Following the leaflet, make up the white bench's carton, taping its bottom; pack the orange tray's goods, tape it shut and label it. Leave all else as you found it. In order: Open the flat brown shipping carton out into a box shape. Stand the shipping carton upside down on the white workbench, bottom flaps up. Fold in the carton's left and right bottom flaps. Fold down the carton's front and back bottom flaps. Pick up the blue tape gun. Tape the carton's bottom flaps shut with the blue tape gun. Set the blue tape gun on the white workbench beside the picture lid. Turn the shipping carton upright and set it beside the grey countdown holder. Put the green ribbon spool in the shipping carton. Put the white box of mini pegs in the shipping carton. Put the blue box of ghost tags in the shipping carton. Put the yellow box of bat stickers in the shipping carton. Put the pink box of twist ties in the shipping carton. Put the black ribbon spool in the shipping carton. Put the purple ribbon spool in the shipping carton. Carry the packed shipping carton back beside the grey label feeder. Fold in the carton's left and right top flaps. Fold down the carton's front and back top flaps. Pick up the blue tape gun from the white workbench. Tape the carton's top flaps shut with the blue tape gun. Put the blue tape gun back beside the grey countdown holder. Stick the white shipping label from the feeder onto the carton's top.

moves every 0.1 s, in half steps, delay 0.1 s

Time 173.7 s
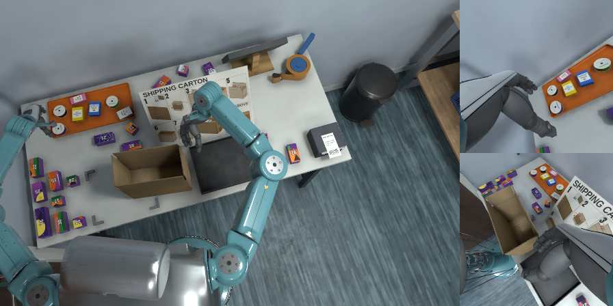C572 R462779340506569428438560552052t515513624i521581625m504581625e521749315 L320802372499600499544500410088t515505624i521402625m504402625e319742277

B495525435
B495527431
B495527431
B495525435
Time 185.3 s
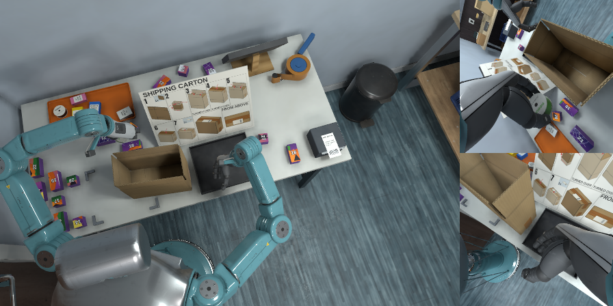C572 R483808317479569431462559571052t515513624i521581625m504581625e529793275 L398783350462590520408464486045t515484624i521424625m504423625e328742315

L537480440492534512500
L534484445492534512500e536478504
L530490450492536512500e536480504
L527496455492536512500
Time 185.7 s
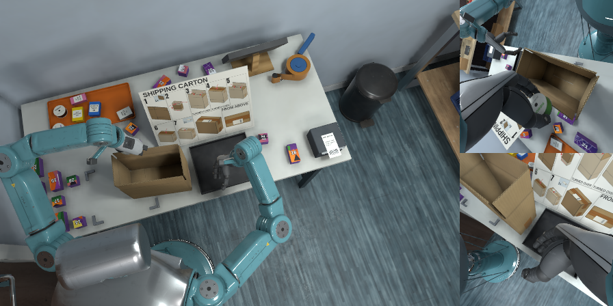C572 R483808317479569431462559571052t515513624i521581625m504581625e529793275 L406778337459588525411455511045t515484624i521424625m504423625e336738316

L523504463491534510500
L519510470491534510500
L515516477491534510500
L511520482491532510500
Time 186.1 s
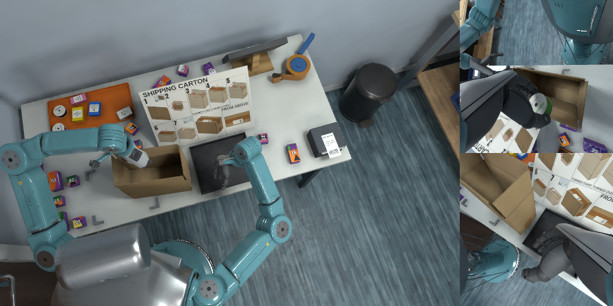C572 R483808317479569431462559571052t515513624i521581625m504581625e529793275 L411779330460586531422450536045t515484624i521424625m504423625e343737318

L505514491494520507500
hold
hold
L500540500500500500500e493512504
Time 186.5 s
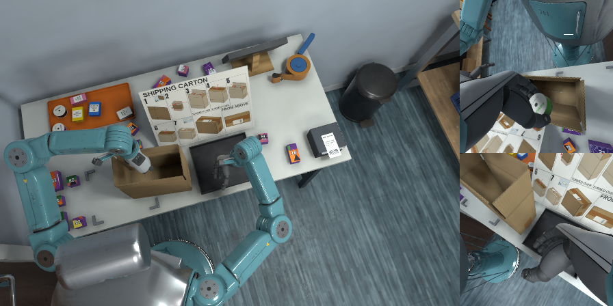C572 R483808317479569431462559571052t515513624i521581625m504581625e529793275 L411782328460586533429448547045t515484624i521424625m504423625e346738320

L500582500e494532513
L500600500e493542517
L500600500e496540515
L500598500
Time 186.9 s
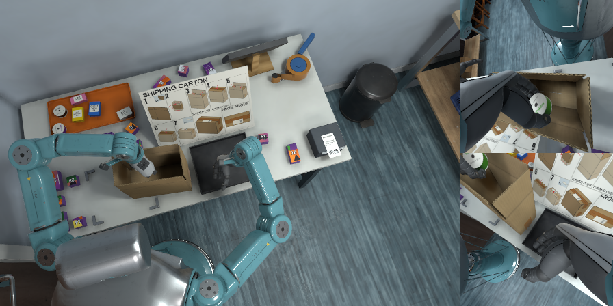C572 R483808318479569431462559571052t515513624i521581625m504581625e529793275 L412798328460585533429448547045t515484624i521424625m504423625e345744322

L500598500
L499598504
L498598506e505542512
L497598510
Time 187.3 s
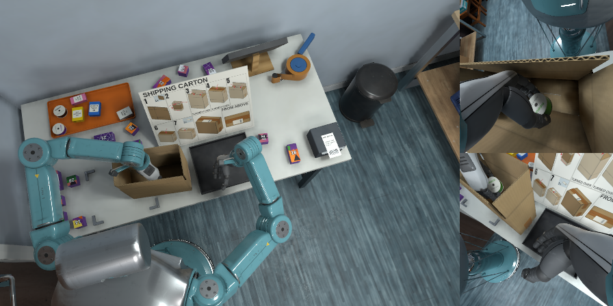C572 R483808317479569431462559571052t515513624i521581625m504581625e529793275 L411819329460585533429448547045t515484624i521424625m504423625e345754325

L499594510
L500578506
L499560502
L500540500
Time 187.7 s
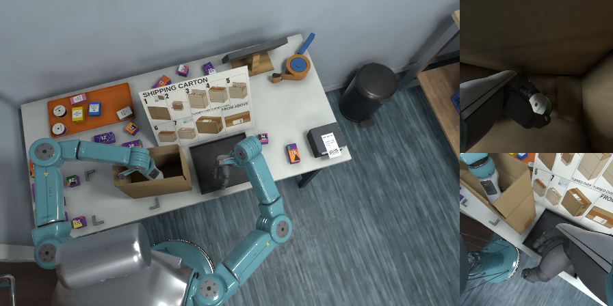C572 R483808318479569431462559571052t515513624i521581625m504581625e529793275 L411838330460585533429448547045t515484624i521424625m504423625e347763327

L500524500
L500512500
hold
hold
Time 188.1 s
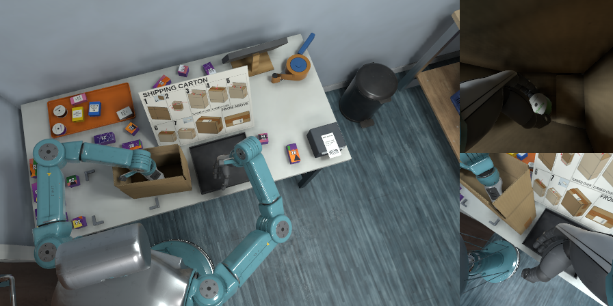C572 R483808317479569431462559571052t515513624i521581625m504581625e529793275 L411843330460585533429448547045t515484624i521424625m504423625e347767328

hold
L500498500t500494500i499504500m500503500
L500496500t500499500i500501500m500501500
L500496500t500501500i500499500m500499500
L500492500t500501500i500498500m500498500
L500478500t500502500i500497500m500497500
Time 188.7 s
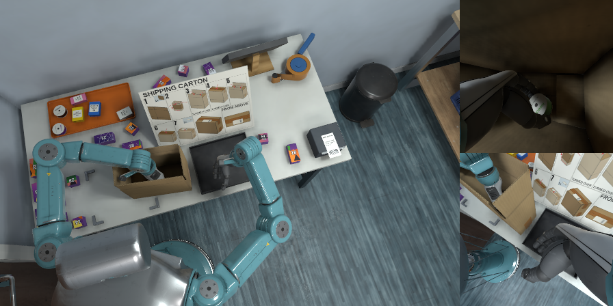C572 R483808317479569431462559571052t515513624i521581625m504581625e529793275 L411842330460586533429448547048t515486624i521424625m504423626e347767328

L500460500t500503500i500497500m500497500
L501434498t500507500i500492500m500493500e493460494
L502414494t500505500e492450492
L501404490i500495500e492450490
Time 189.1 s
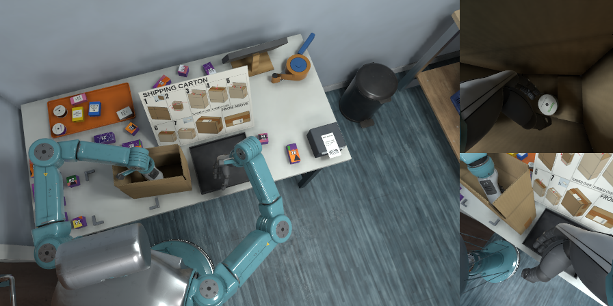C572 R483808317479569431462559571052t515513624i521581625m504581625e529793275 L411834330460586533429449547055t515489624i521419625m504419626e346762327

L501404488e493450488
L500402492e497450487
L501402498e498452485
L499404502
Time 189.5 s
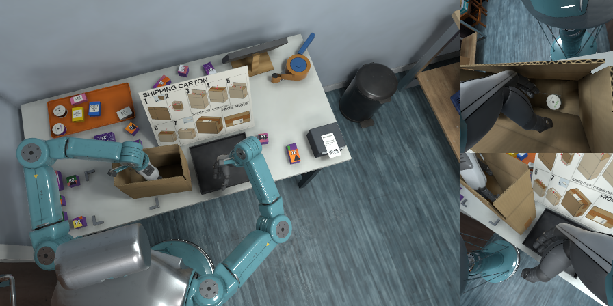C572 R483808317479569431462559571052t515513624i521581625m504581625e529793275 L411813328460586533429449547063t515492624i521415625m504414626e345751324

L500404500
L500404500
L502408501500498500500
L505434505501486498500e504468486
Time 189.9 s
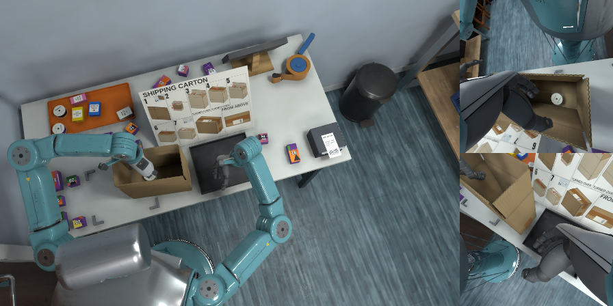C572 R483808317479569431462559571052t515513624i521581625m504581625e529793275 L411792328460586533429449548063t515492624i521415625m504414626e345743321

L506464508500472494500e499478489
L507482512498464493500e498488493
L506486514498462493500e495492495
L503486518500462492500e493492494
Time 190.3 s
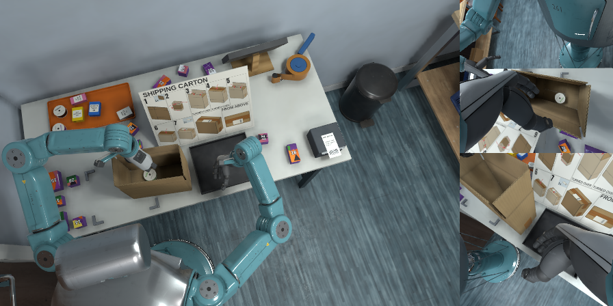C572 R483808317479569431462559571052t515513624i521581625m504581625e529793275 L412782329458587526420452535063t515492624i521415625m504414626e345738319

L500488516500464492500e489492493
L499492520500464494500
L498494524500462494500
L497498526502462494500
